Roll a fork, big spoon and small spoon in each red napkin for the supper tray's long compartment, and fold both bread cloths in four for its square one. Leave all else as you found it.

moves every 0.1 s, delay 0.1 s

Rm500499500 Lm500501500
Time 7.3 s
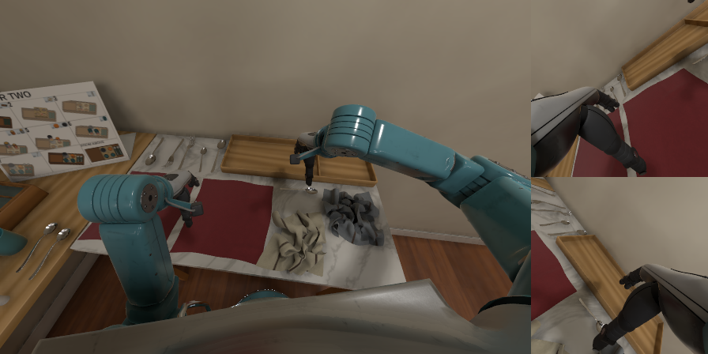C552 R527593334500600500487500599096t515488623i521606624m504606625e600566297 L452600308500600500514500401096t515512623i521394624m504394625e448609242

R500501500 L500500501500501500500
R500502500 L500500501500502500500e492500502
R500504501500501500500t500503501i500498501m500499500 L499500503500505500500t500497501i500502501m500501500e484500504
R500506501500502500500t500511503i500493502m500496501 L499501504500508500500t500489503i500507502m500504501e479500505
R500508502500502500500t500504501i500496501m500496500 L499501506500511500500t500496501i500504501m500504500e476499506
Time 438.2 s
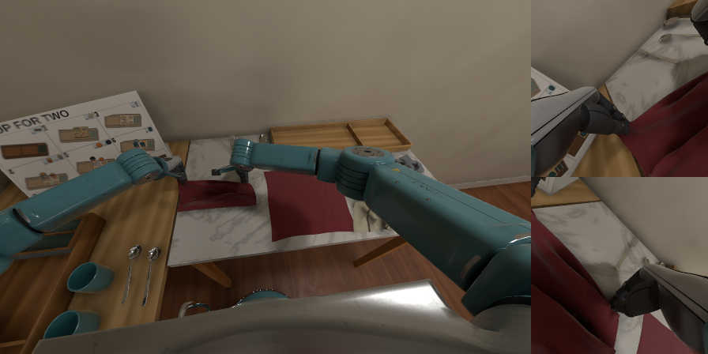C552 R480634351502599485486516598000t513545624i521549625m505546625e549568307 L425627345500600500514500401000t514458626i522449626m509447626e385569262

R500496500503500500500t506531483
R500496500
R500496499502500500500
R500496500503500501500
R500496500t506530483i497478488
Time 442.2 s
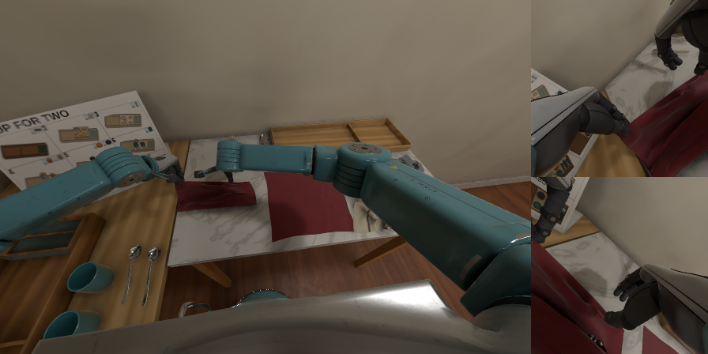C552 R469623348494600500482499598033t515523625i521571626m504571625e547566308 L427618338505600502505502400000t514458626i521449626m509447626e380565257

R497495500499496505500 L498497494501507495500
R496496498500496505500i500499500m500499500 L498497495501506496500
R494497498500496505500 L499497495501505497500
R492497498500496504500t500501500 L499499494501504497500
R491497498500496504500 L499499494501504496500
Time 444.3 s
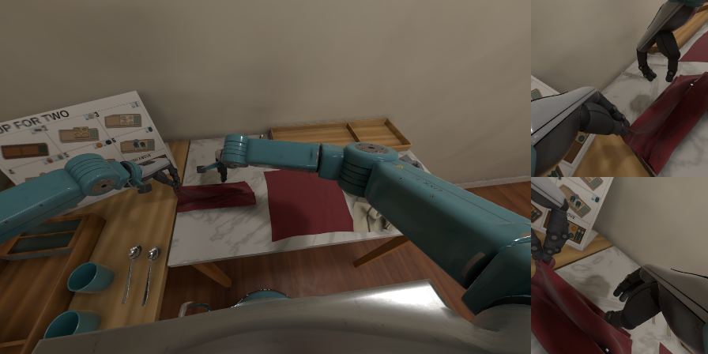C552 R462621347481598490469503595031t515524625i521570626m504570625e550566308 L426616333517598503489505401000t512458625i521450625m509446627e374560248

R497507502490498499500
R497507501490498499500
R497508500490498499500i500499500m500499500
R499508500492498499500e489496499
R499508500494499499500t500502500e490495500
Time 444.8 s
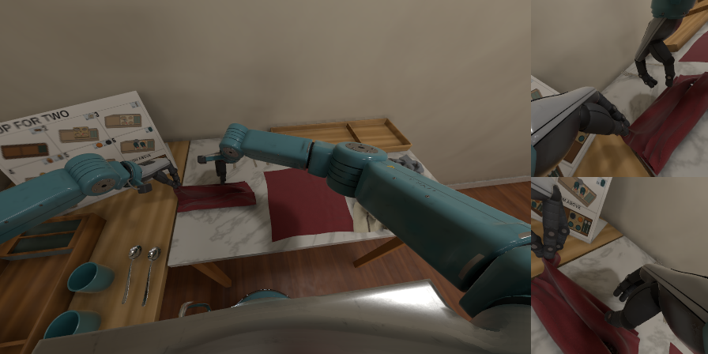C552 R460625347484594472465521591031t515524625i521569626m504570625e544566307 L426616333517598503489505401000t512458625i521450625m509446627e374560248

R499508500496499499500t500501500e491497499
R499509499496499499500t500501500i500499500
R499509499496499500500
R499508498496499500500t500501500
R499506498t500505499i500497499m500498499
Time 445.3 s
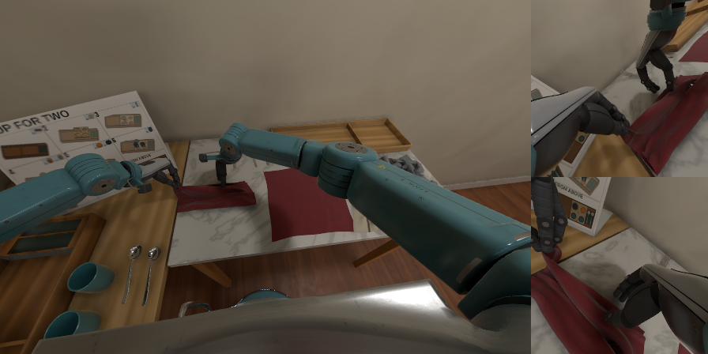C552 R460630346486591462463531588029t515525625i521568625m504569625e538565306 L426616333517598503489505401000t512458625i521450625m509446627e374560248

R500503498499500500500t500502500i500498500m500498500
R500502498t500505499i500497500m500498500
R500501498t500509498i500494499m500497499
Rt499499500i500501500m500499500
Ri500502500
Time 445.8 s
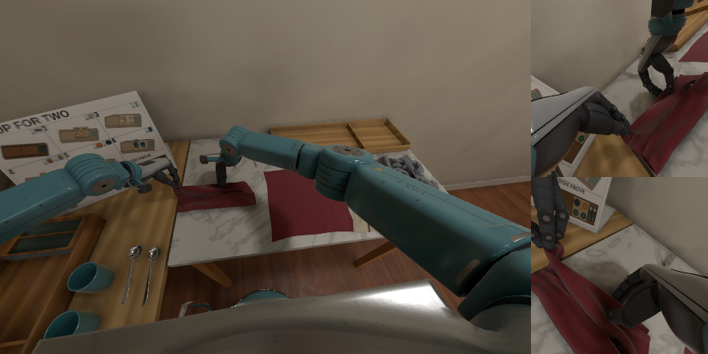C552 R460631345486591460463532587017t516533623i521563625m504566625e538566306 L426616333517598503489505401000t512458625i521450625m509446627e374560248

hold
hold
hold
R501501499t501501500
R501502498t501506499i500497500m500498500
R500502497t500502500i500499500
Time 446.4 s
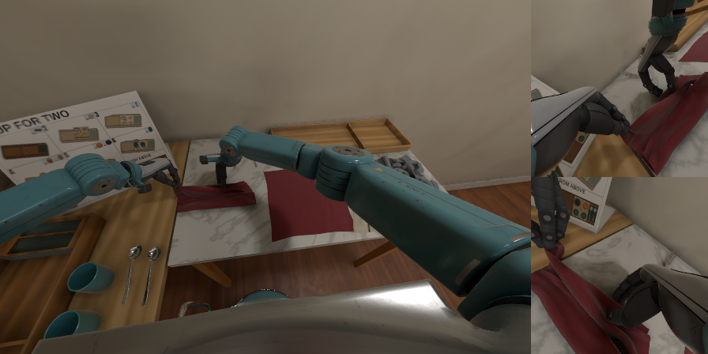C552 R460631345486591460463532587024t515528624i521566625m504566625e538566306 L426616333517598503489505401000t512458625i521450625m509446627e374560248

R500502497t500504500i500496500m500495500
Ri500496500m500495500
R501501498t500503500m500495500
Rt500503500i500496500m500495500
Rt500503500i500496500m500495500
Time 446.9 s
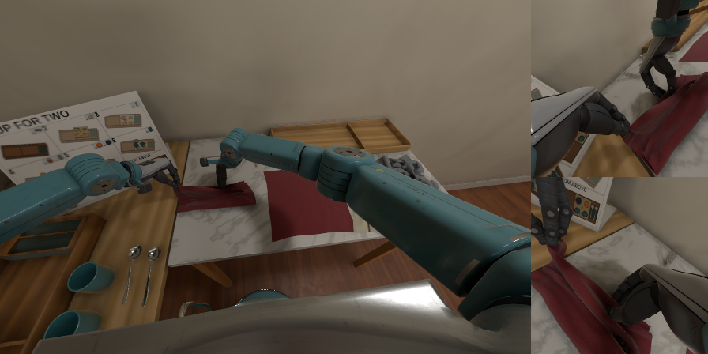C552 R460632343486591460463532587012t515533624i521561625m504560625e539567306 L426616333517598503489505401000t512458625i521450625m509446627e374560248

Rt500503500i500496500m500495500
Rt500503500i500495500m500495500
Rt500503500i500495500m500495500
Rt500504500i500495500m500495500
Ri500495500m500495500
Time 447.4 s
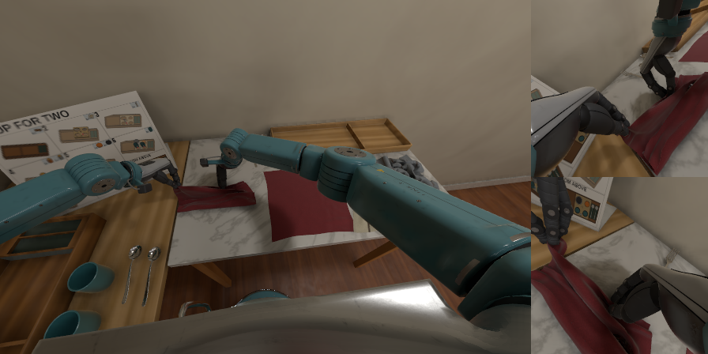C552 R460632343486591460463532587002t515537624i521555625m504553625e539567306 L426616333517598503489505401000t512458625i521450625m509446627e374560248

Rt500504500i500495499m500495499
Rt500504500i500494498
Rt500505500m500498500
Rt500507500i500496499
Rt500508499
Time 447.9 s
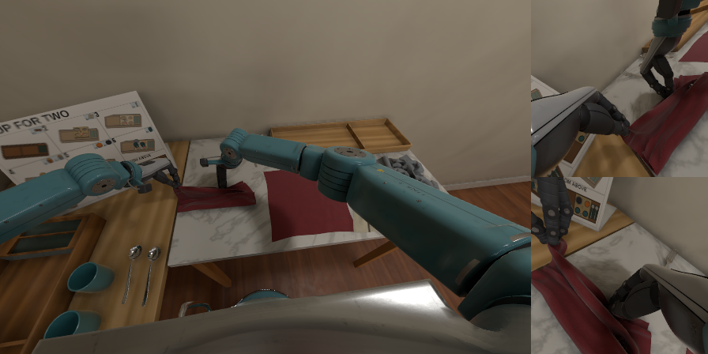C552 R460632343486591460463532587000t515539625i521550625m504548625e539567306 L426616333517598503489505401000t512458625i521450625m509446627e374560248

Rt500508498i499499500m500497499
Rt501516494i498491497m501494497
Rt503525489i498485493m501491495
Rt503528487i498482492m501490494
R500499500
R500498500501500500500i500481491
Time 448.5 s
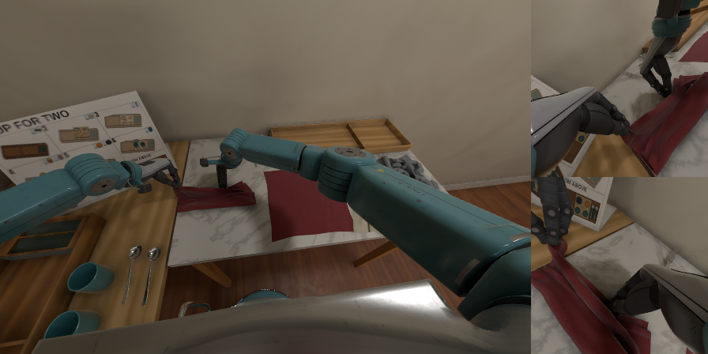C552 R460632343486591460463532587000t514543625i519550626m503547626e539567306 L426616333517598503489505401000t512458625i521450625m509446627e374560248

R500496500503501500500
R500494500504501500500
R500494500505501501500
R501494500505501501500i499481491
R501494500504501501500
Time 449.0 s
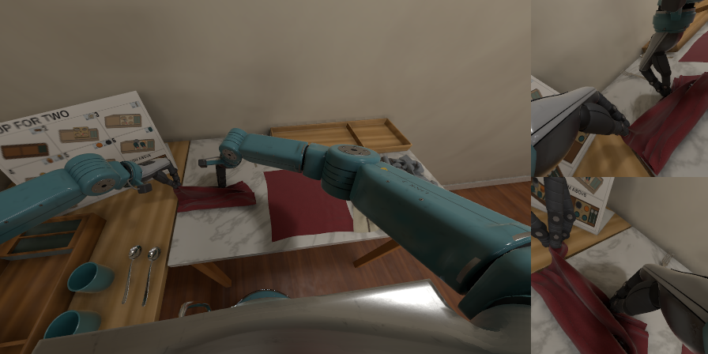C552 R460630343485593466464527589000t514545624i520551626m505545625e542566307 L426616333517598503489505401000t512458625i521450625m509446627e374560248

R500494500504501500500
R500495500504501500500
R500496500
R500498501501500500500t501498500i501500500m499506501
R500499500501500500500t500497500i501501500
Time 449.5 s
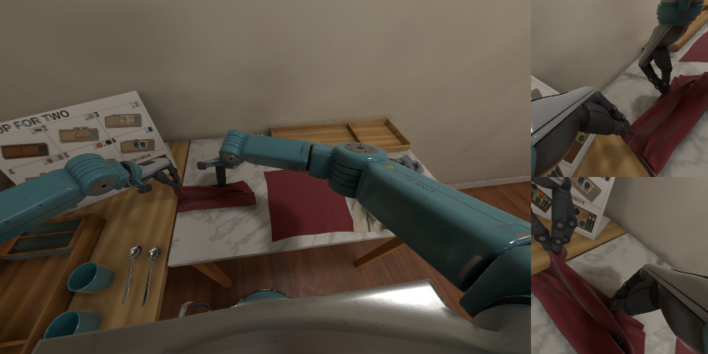C552 R460627344484595473465520591000t514545624i521551626m505545625e545566308 L426616333517598503489505401000t512458625i521450625m509446627e374560248

R500500500m499506501
Rt500501499i500498499m499503501
Rt500503498i500497499m499500500
Rt501504498m500499499
Rt501504499
hold
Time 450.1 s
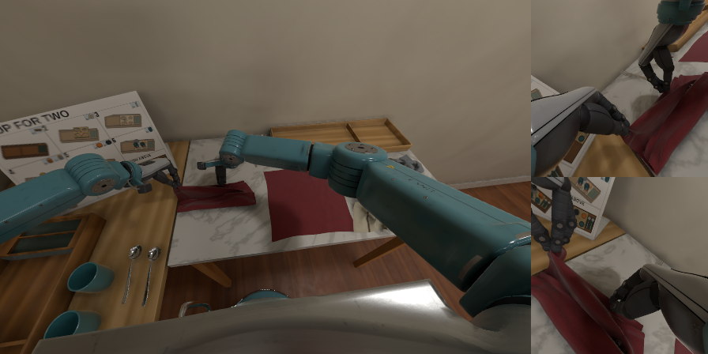C552 R460627344484595473465520592000t514542624i522551626m503550625e545566308 L426616333517598503489505401000t512458625i521450625m509446627e374560248

Rm501499500
hold
hold
Ri499497499
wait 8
Ri500498499
hold
hold
R504498499501501499500
R509496498502502497500
R515494497503504495500t500500499i500499500m500500499
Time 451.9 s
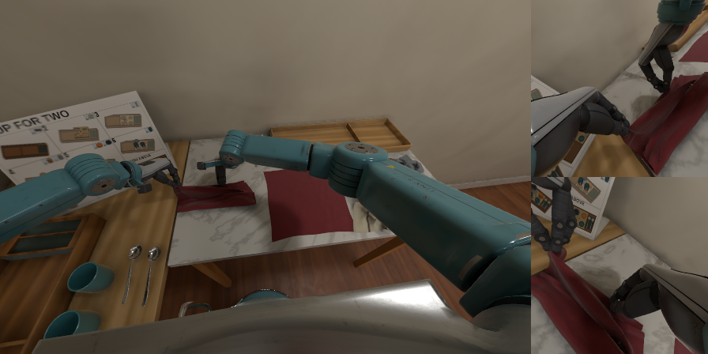C552 R461627344484595474465519592000t514543624i522552626m504550625e545566308 L426616333517598503489505401000t512458625i521450625m509446627e374560248

R519493495504504494500t500498500i500502500m500502500
R521494494504504494500t500491500i501509501m500508500e515493505
R520496494504505494500t500495500i500504500m500504500e513493505
R520499493503505495500t500492500i500508500m500508500
R521502492503504495500t501497500i499502499m500503500
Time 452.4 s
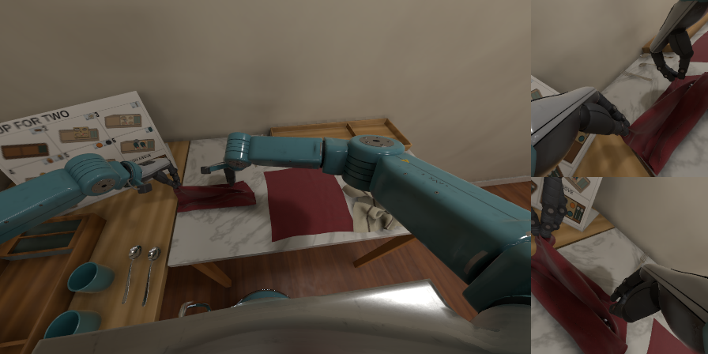C552 R471624342491598482474515595005t514537624i522558626m504556625e552563310 L426616333517598503489505401000t512458625i521450625m509446627e374560248

R521504492503503495500t501495500i499505499m500506500
R521504491503504496500i499503500m500503500
R520504491503504496500t500496500i500504500m500505500
R520505492503504496500i500503500
R516506494503503497500t500497501m500503500
